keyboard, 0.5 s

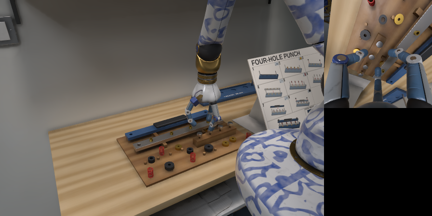R 132 405 695, 0 100 0, -47 0 88, 54, tips 0 -35 147, 30 18 146, -30 18 146. Base. Camera 488, -2 44 90, 100 4 0

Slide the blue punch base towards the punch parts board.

> d4 f32 s1 x1
